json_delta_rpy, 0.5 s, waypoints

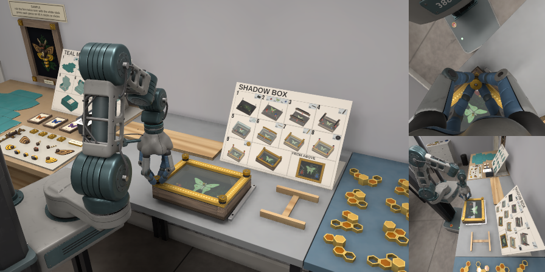R 329 -42 89, -11 -7 -99, 96 25 -13, 18, tips 0 -20 157, 18 0 157, 0 16 156, -19 0 157. Base. Camera -344 -940 846, 62 62 -48, 69 -72 -4

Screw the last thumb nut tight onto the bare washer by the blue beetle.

{"arm": {"position": {"x": 30.5, "y": 7.7, "z": 50.2}, "rotation": {"roll": -4.2, "pitch": 15.1, "yaw": -1.0}, "grip": 0.02, "thumb": {"thumb_x": 0.0, "thumb_y": 24.8, "thumb_z": -14.1}, "index": {"index_x": -36.6, "index_y": 0.0, "index_z": -25.9}, "middle": {"middle_x": 1.0, "middle_y": -33.0, "middle_z": -23.0}, "ring": {"ring_x": 38.1, "ring_y": 0.0, "ring_z": -27.0}}, "base": {"forward": -0.1, "left": 0.0, "turn_left": 0.0}}
